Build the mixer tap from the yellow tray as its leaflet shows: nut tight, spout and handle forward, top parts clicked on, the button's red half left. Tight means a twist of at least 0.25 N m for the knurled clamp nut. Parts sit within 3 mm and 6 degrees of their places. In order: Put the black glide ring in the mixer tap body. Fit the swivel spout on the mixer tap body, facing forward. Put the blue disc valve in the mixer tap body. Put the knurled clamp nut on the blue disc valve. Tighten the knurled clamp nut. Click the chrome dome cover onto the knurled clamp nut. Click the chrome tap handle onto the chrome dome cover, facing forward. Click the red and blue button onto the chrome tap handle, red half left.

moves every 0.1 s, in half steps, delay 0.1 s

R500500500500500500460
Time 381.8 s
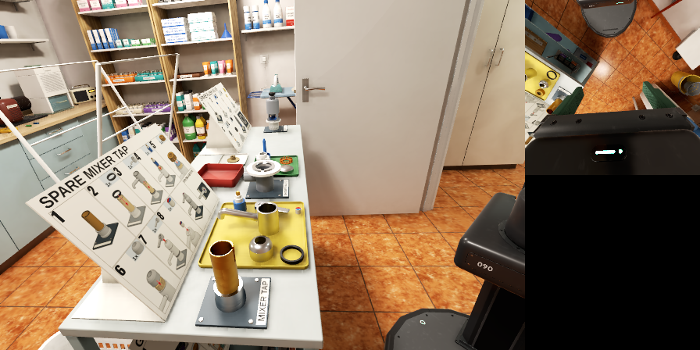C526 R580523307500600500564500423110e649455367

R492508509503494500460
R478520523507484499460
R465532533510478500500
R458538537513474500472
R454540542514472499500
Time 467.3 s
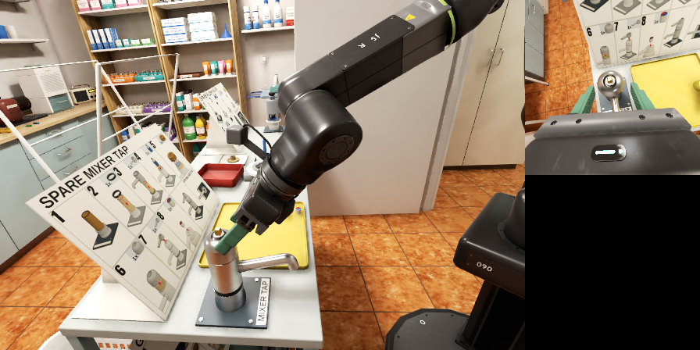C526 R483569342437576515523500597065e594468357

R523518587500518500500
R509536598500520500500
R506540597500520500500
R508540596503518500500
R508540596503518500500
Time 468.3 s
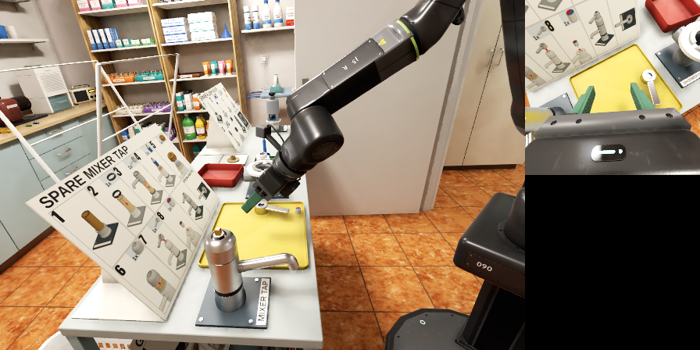C526 R488586388444575534552500585065e586473371

R507540592501520502500
R507540586501518502500
R507538576502514499500
R504534553502510499500
R504526527501506502500
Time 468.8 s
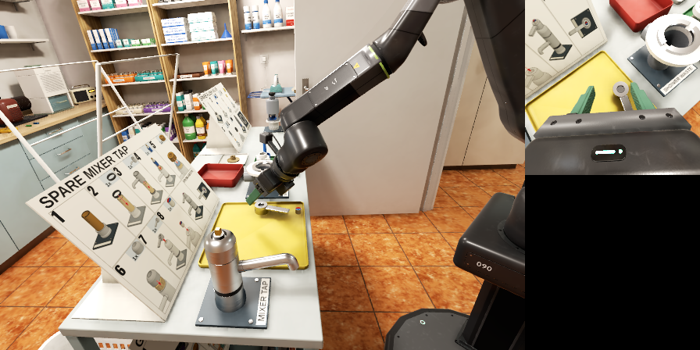C526 R490597412450575543565500576065e579480381

R503514510
R502504503
hold
hold
R502498499
hold
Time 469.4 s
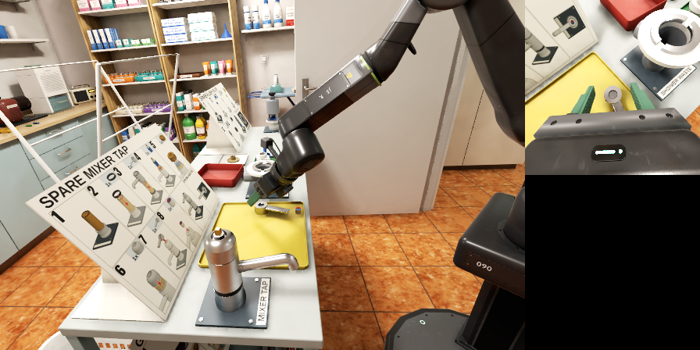C526 R490601416451575545567500574065e576483383

hold
R502500499
hold
R500498497
hold
R502498499
R503502500500502500489
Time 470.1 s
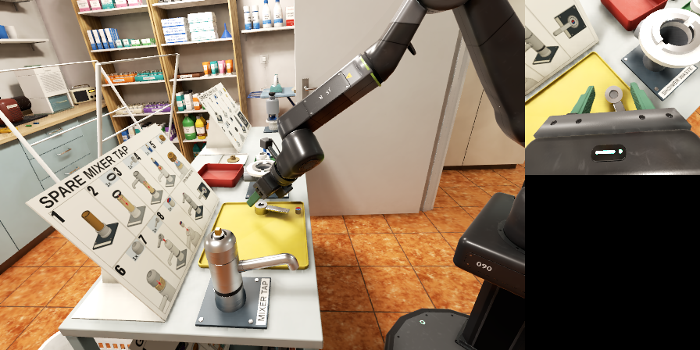C526 R489601416451575545567500574065e576483383

R503516500
R504526499499502498500
R504526499
R502518499
R502510499
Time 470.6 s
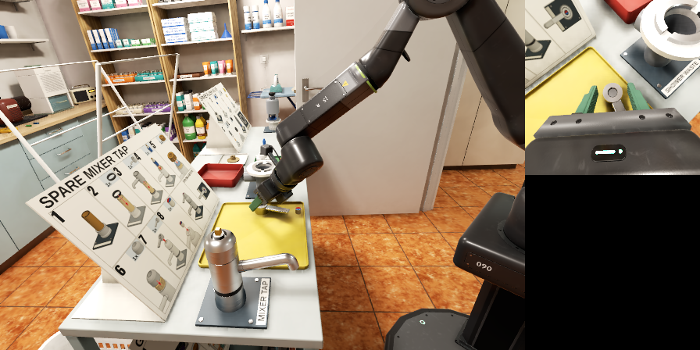C526 R490606416452575545568500573054e574485383

hold
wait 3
R503500500500500500460
R503500500500500500460
R502498499500500500460
hold
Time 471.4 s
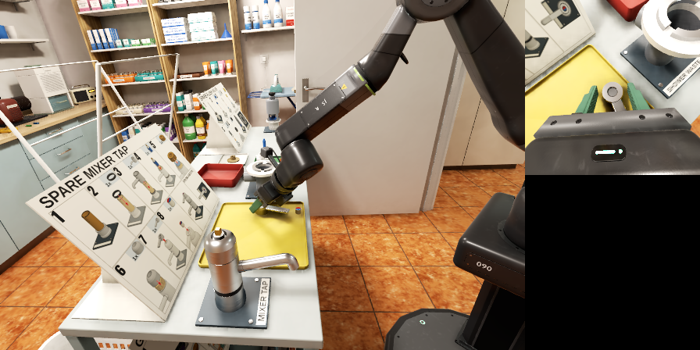C526 R490607416452575545568500573054e572486384

hold
R503498500501500502461
R502494499
R502476493
R499454483500498500500
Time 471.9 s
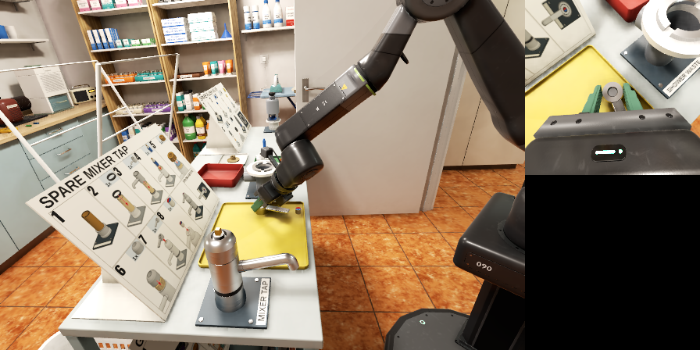C526 R490607416452575545568500573039e573486383

R493438457500494500500
R488434433500492500500
R483438414500490500500
R482444407500488500500
R481446403500486500500
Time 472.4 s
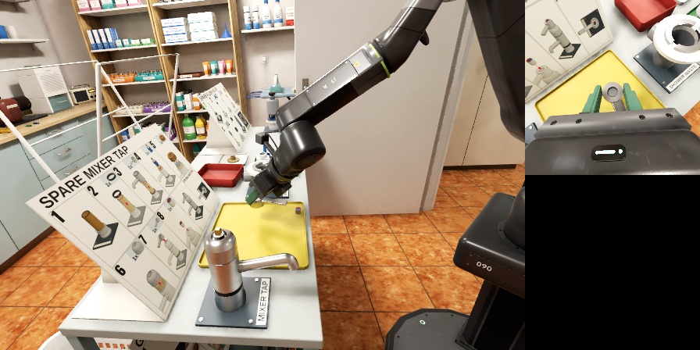C526 R487593403450575543564499577039e580479376

R481446403498488501500
R482446404498488501500
R482446404500488500500
R479446404500488500500
R481446403500488500500
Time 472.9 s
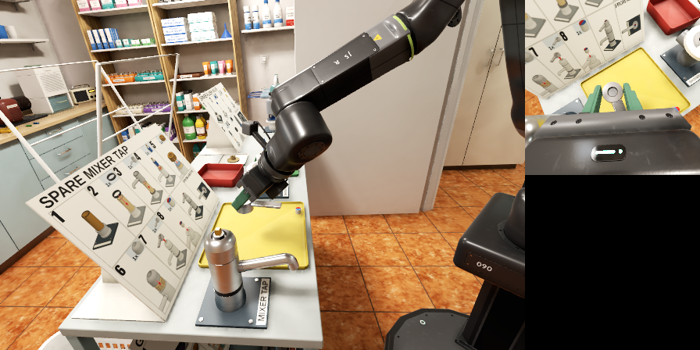C526 R481577374445575536554499584039e586473363

R482448404500486500500
R483448406500488500500
R483450408498488501500
R484456416498490501500
R488474438500492500500
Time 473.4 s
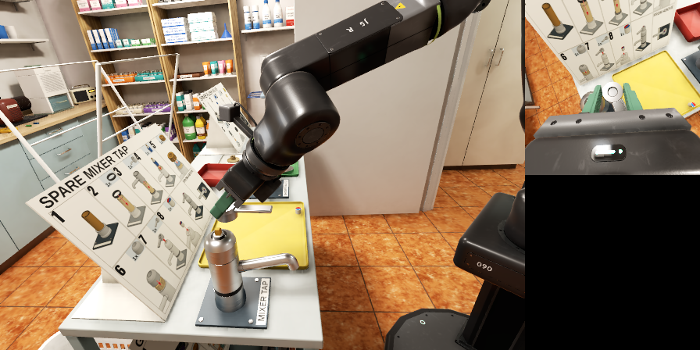C526 R476566351441575530545500589039e587472356

R494492461500494500500
R499500480
R501498492
hold
hold
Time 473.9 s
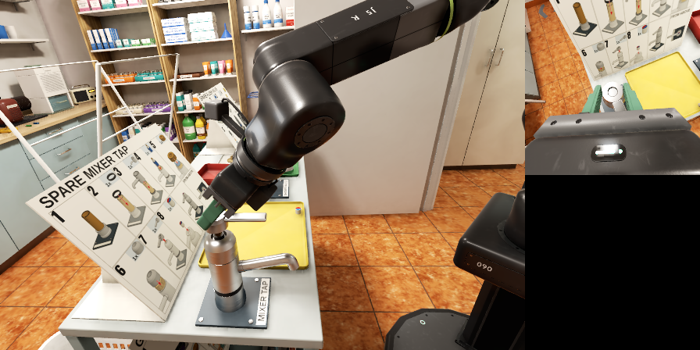C526 R474563341440575528542500591039e587473352

hold
hold
hold
R504498502
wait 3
R504498499
hold
R504502499
R503506500
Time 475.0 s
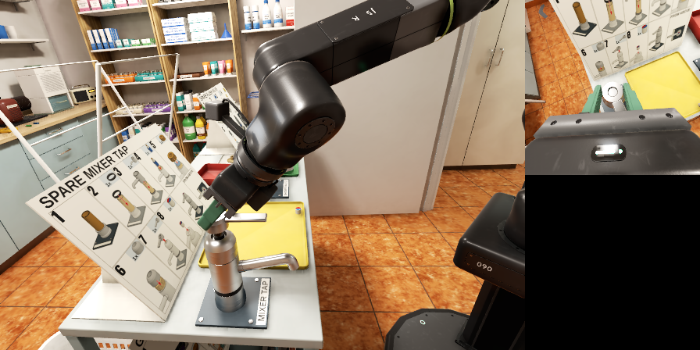C526 R474563342440575528542500591039e587473352

R503510500
R503510500
R504510499
R504510499
R503510500
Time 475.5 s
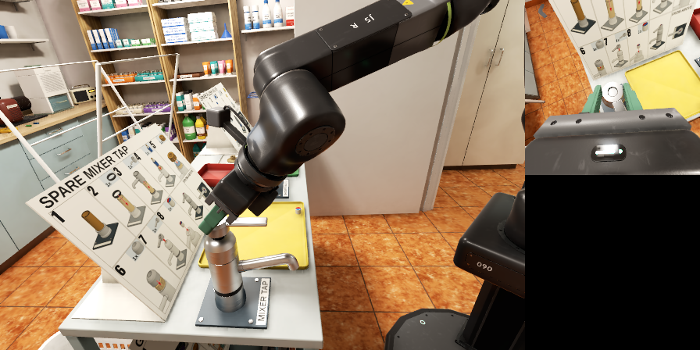C526 R474566342440575528542500591039e585474352

R503508500
R503512500
R503510500
R503504500
R503498500
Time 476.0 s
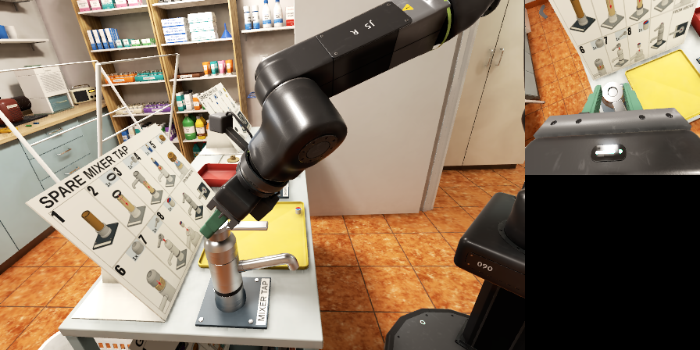C526 R474567342439575528542500591039e585474352

R503494500
R503492500
hold
hold
R504496499
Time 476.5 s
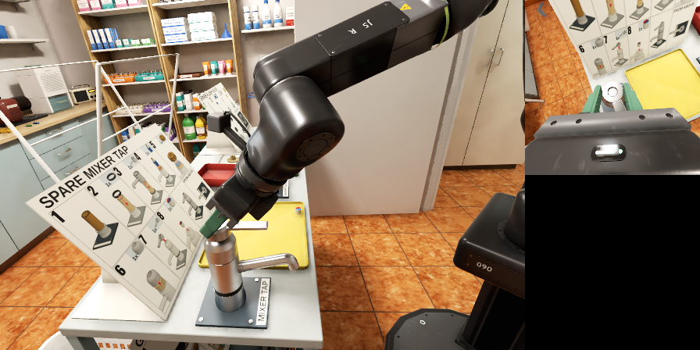C526 R474567342440575528542500591039e585474352

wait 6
R503498500
R503498500500500500511
hold
hold
hold
hold
hold
R504490502
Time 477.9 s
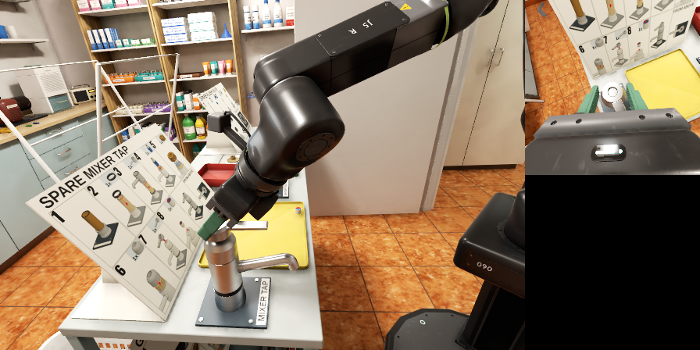C526 R474567342440575528542500591050e585474352

R508462507500504500500
R516442520498510501500
R529464546498522501500
R542500569499532498500
R547530578499538498500
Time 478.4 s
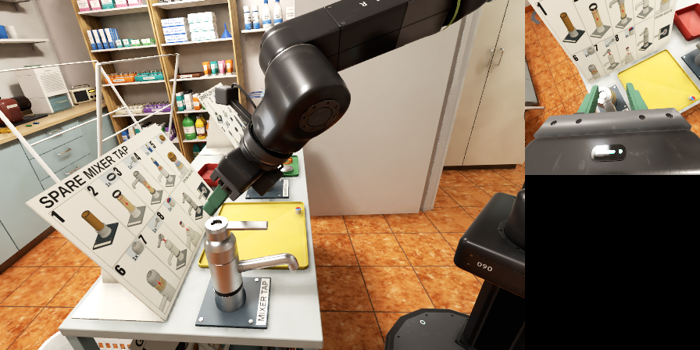C526 R478560349444575533552501586050e590471354

R548542579500540500500
R551550580500540500500
R552550578499538498500
R552548578499538498500
R551548577499538498500
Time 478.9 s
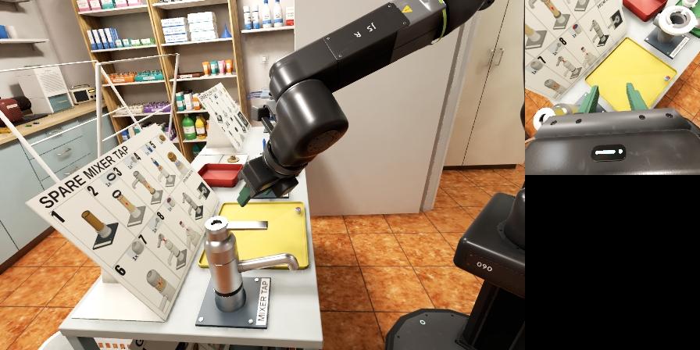C526 R492573372461577551580501560050e588471359

R551550577499538498500
R551550577500538500500
R553548576500538500500
R553548576499540498500
R552548574499540498500
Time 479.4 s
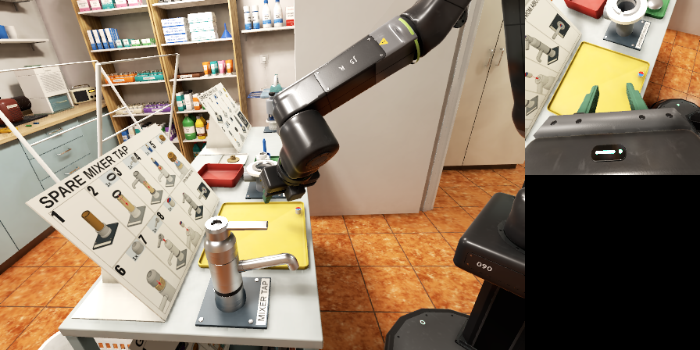C526 R504586391479577560595501531050e584474364

R552550574499538498500
R549550571499536498500
R546548563499532498500
R532540543500524500500
R520530525500514500500
